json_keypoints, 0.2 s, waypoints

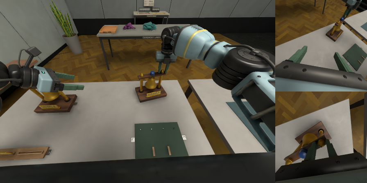R 665 -189 1008, 0 0 -100, -9 -100 0, 32. L 487 261 1087, 53 -55 -64, -72 -70 1, 90. Base. Camera 167 -4 1363, 67 -3 -74, -4 -100 0
{"right": {"points": [664.8, -188.4, 1127.9, 667.1, -162.9, 1007.8, 662.2, -214.6, 1008.0]}, "left": {"points": [423.4, 327.0, 1163.7, 447.5, 222.2, 1086.9, 526.8, 299.1, 1086.2]}, "base": [0.0, 0.0, 0.000]}

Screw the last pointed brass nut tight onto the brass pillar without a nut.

{"right": {"points": [665.5, -188.5, 1128.0, 655.8, -164.9, 1007.9, 675.4, -213.0, 1008.1]}, "base": [-0.1, 0.0, 0.000]}
